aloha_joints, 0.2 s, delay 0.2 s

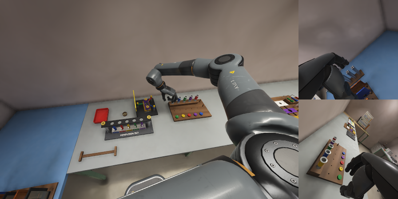R joints 82 52 -101 68 -96 99 -34, 550 -303 181, -7 -4 -100, -41 -91 6, 39, tips 17 19 123, 26 74 124, 6 74 124, -13 40 67. L joints 35 142 -62 111 -92 52 -100, 346 603 356, 0 1 -100, -23 -97 -1, 96, tips 17 13 122, 29 -106 123, 6 -107 125, -18 -107 121. Torso joints 728. Base. Head -17 48. Camera 126 -23 722, 64 -20 -74, -30 -95 0
[0.610, 2.471, -1.085, 1.946, -1.599, 0.903, -1.753, 1.00, 0.017, 0.013, 0.122, 0.029, -0.106, 0.123, 0.006, -0.107, 0.125, -0.018, -0.107, 0.121, 1.428, 0.904, -1.755, 1.194, -1.681, 1.732, -0.598, 0.40, 0.017, 0.019, 0.123, 0.026, 0.074, 0.124, 0.006, 0.074, 0.124, -0.013, 0.040, 0.067, 0.728, 0.000, 0.000, 0.000, -0.302, 0.834]

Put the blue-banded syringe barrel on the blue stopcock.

[0.610, 2.471, -1.085, 1.946, -1.599, 0.903, -1.753, 1.00, 0.017, 0.013, 0.122, 0.029, -0.106, 0.123, 0.006, -0.107, 0.125, -0.018, -0.107, 0.121, 1.455, 1.052, -1.815, 1.323, -1.884, 1.500, -0.966, 0.40, 0.017, 0.019, 0.123, 0.026, 0.074, 0.124, 0.006, 0.074, 0.124, -0.013, 0.040, 0.067, 0.728, 0.000, 0.000, 0.000, -0.302, 0.834]
